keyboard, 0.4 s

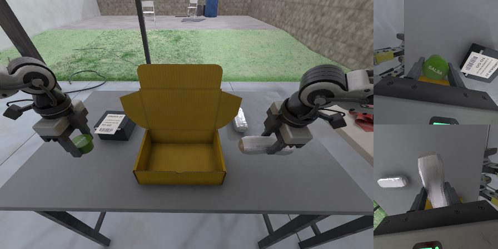R 242 333 288, 0 98 21, -1 21 -98, 44. L -306 332 282, 0 100 0, 1 0 100, 55. Base. Head 0 42. Camera 464, 0 67 74, 100 0 0

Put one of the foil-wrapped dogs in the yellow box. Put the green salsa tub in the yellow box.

R> a106 f2 w24 x1 L> x3
